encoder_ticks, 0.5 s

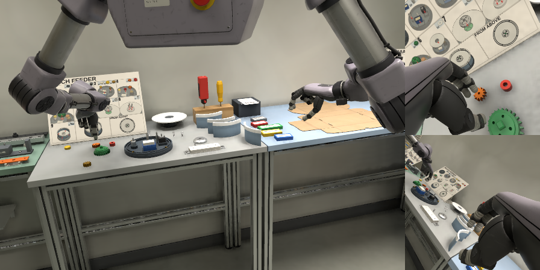R joints -7 34 109 96 -59 -66, 430 -221 178, 25 51 -83, 37 74 56, 40, tips 15 19 124, 23 74 126, 5 75 125, -11 40 66, -27 38 60. L joints -14 41 90 13 -47 50, 401 571 70, 1 -2 -100, -81 -59 0, 39, tips 15 -20 124, 23 -74 125, 5 -74 125, -11 -40 66, -27 -37 59. Torso joints 623. Base. Camera -702 -228 503, 90 28 -34, 28 -96 -6
1970,2439,3293,3144,1376,1292,40,15,19,124,23,74,126,5,75,125,-11,40,66,-27,38,60,1886,2515,3070,2202,1509,2617,39,15,-20,124,23,-74,125,5,-74,125,-11,-40,66,-27,-37,59,623,0,0,2048

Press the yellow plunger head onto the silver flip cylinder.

1970,2440,3292,3144,1376,1292,41,15,19,125,23,74,126,5,75,125,-11,40,66,-27,37,60,2029,2551,2774,2361,1632,2424,39,15,-20,124,23,-73,125,5,-73,125,-11,-40,66,-27,-38,59,623,0,0,2048
